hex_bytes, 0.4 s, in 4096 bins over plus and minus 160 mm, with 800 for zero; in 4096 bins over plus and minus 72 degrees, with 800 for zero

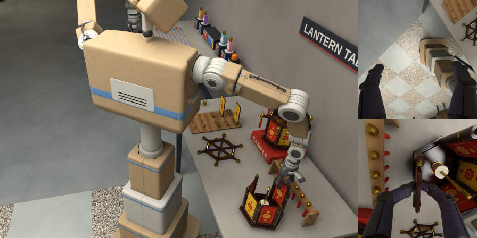R 505 1061 861, -2 100 -1, -93 -3 -37, 0, tips 0 -8 145, 0 9 145. L -217 659 1465, 0 100 0, 90 0 -43, 126, tips 0 75 146, 0 -74 147. Base. Camera 1231, 1 62 79, 100 -2 0

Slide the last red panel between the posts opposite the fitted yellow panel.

8057F885B800800800FFF800800800800800800800800800800800800000800800800800800800800800800
